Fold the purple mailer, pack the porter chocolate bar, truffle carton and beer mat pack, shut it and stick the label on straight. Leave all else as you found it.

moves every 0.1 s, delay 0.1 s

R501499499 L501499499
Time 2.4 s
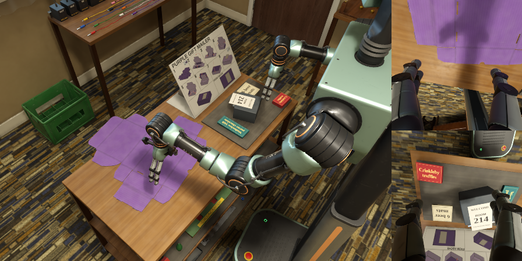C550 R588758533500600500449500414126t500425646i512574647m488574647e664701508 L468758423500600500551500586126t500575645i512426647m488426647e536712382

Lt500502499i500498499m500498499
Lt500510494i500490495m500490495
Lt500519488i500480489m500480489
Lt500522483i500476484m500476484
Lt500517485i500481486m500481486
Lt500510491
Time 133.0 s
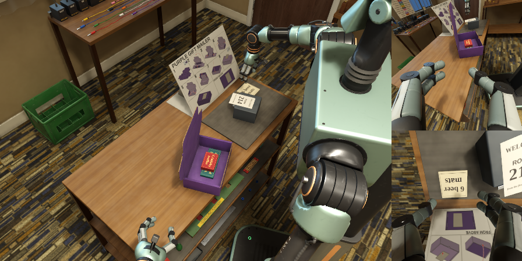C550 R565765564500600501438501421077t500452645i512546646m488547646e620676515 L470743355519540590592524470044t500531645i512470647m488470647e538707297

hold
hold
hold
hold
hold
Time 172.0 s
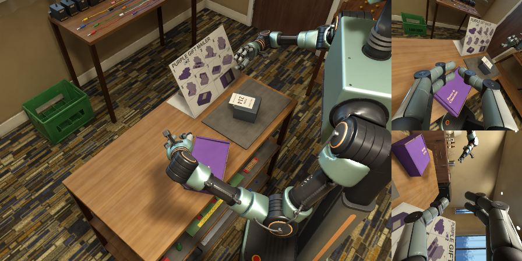C550 R545726539435500424500400499030t500476645i512523647m488523647e636692534 L483716423491553584585460534004t500511645i512490647m488490646e559715351

hold
hold
hold
L502499497
R501498498 L502498496
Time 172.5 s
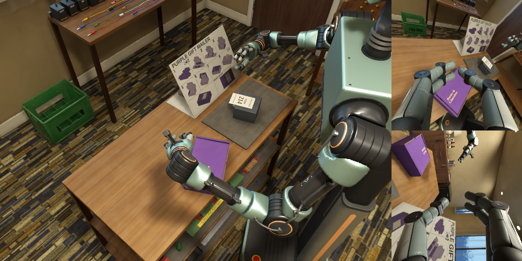C550 R545726539435500424500400500030t500476645i512523647m488523647e636692534 L484716423491553584585460534004t500511645i512490647m488490646e559715352

hold
R501499498 L501499498
hold
hold
B498497502
B492489509
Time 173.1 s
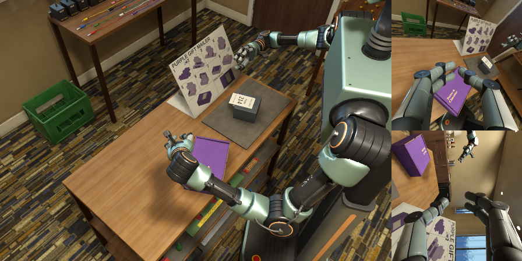C550 R545726539435500424500400499030t500476645i512523647m488523647e636692534 L484716423491553584585460534004t500511645i512490647m488490646e559715351

B485477518
B478466526
B472457532
B467449538
B465445542
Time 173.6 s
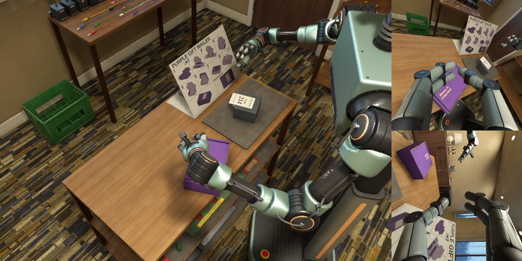C550 R548726543442501419500400499030t500476645i512523647m488523647e639692545 L497716423485553583582460540004t500511645i512490647m488490646e575715356

B465444543
B467447541
B468449539
B473456534
B479467526
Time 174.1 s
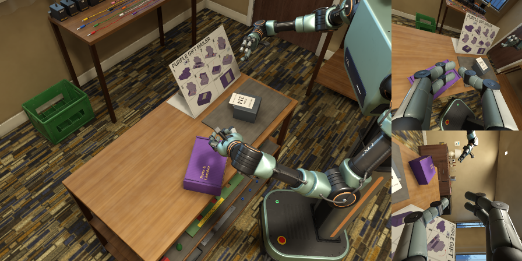C550 R553726555454500411500400500030t500476645i512523647m488523647e642692569 L520716428472553580575460552004t500511645i512490647m488490646e607715374

B485477518
B492489509
hold
hold
hold
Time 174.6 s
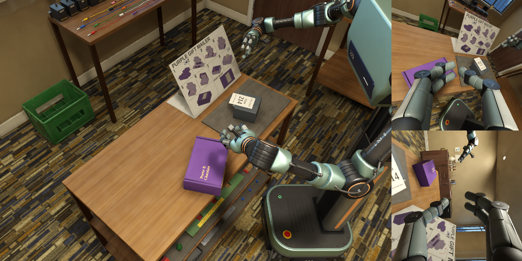C550 R554726558458500409500400500030t500476645i512523647m488523647e643692578 L527716429469553579573460556004t500511645i512490647m488490646e619715381

hold
hold
hold
hold
hold
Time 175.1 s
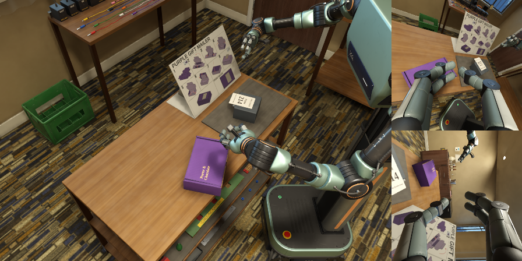C550 R554726558458500409500400500030t500476645i512523647m488523647e643692578 L527716430469553579573460556004t500511645i512490647m488490646e619715381

R500498497
hold
R502500500
R502504500e499505499 L502503500e499504501
R501509499e499511500 L502510500e499511501
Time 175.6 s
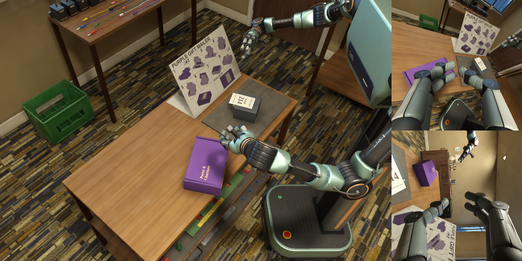C550 R554726558458500409500400500030t500476645i512523647m488523647e643692578 L527716429469553579573460556004t500511645i512490647m488490646e619715381

R501516499e499518500 L501517499e499518500
R501522499e498523499 L501523499e500522500
R501527499e496527496 L501527499e501523501
R501525499e497525497 L501525499e501522501
R501521499e499523499 L501522499e500521500
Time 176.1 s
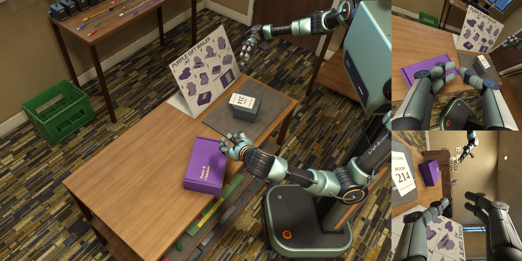C550 R554738558458500409500400500030t500476645i512523647m488523647e642701577 L527728430469553579573460556004t500511645i512490647m488490646e619723381

R501519499e500521500 L501520499e499521500
R501519499e499521500 L501520499e499521500
R501520499e499522500 L501520499e499521500
R501520499e499522500 L501521499e499522500
R501520499e500522500 L501520499e499522500
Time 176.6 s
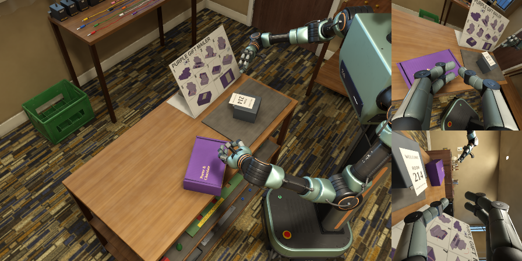C550 R554749558458500409500400500030t500476645i512523647m488523647e642713577 L527739430469553579573460556004t500511645i512490647m488490646e620735381

R501522499e499523500 L501522499e499522500
R501520499e499522500 L502520499e499522500
R501520499e499522500 L502521499e499522500
R501518499e500521501 L501519499e499521500
R501516499e502519502 L501516499e497521500
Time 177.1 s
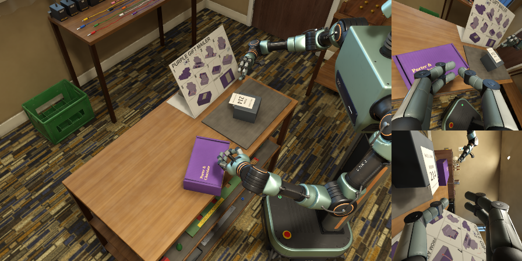C550 R554760558458500409500400500030t500476645i512523647m488523647e642724577 L527750430469553579573460556004t500511645i512490647m488490646e620746381

R501509499e502513503 L501509499e497515499
hold
R502499499
hold
hold
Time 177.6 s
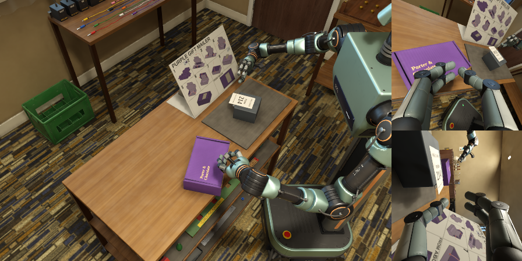C550 R554763558458500409500400500030t500476645i512523647m488523647e643729578 L527753430469553579573460556004t500511645i512490647m488490646e619752381

hold
R496520493502500507500
R491537484504500512500
R486533471503500510500
R486515464502500505500
R490505463
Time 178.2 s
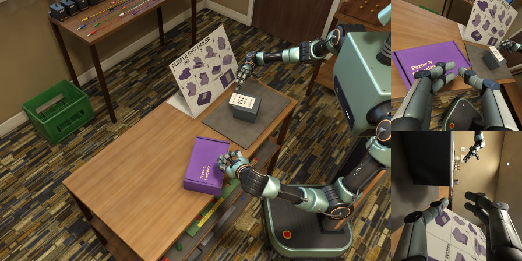C550 R551774552458498409512401496030t500476645i512523647m488523647e636737570 L527754430469553579573460556004t500511645i512490647m488490646e619752381

R494501468
R497499481
hold
hold
hold
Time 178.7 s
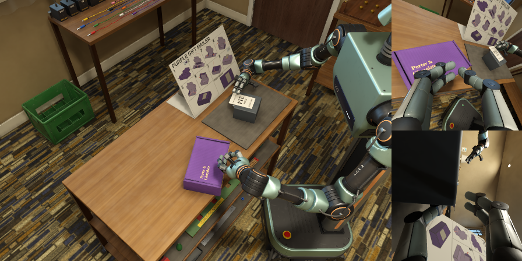C550 R547775539458499409513401496030t500476645i512523647m488523647e637741565 L527754429469553579573460556004t500511645i512490647m488490646e619752381

hold
hold
Rt500505500i500495500m500494500
hold
Rt500505500i500495500m500494500
Rt500505500i500495500m500494499
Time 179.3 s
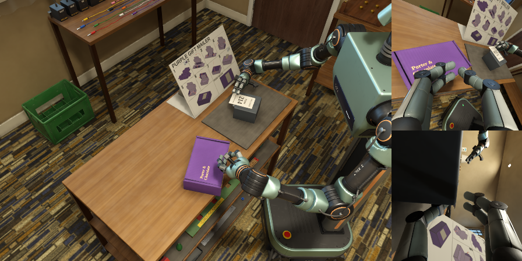C550 R547776539458499409513401495023t500479645i512520647m488519647e637741565 L527754429469553579573460556004t500511645i512490647m488490646e619752381

Rt500505500i500495500m500494499
Rt500505500i500495500m500494500
Rt500505500i500495500m500495500
Rt500505500i500495500m500495500
Rt500505500i500495500m500495500
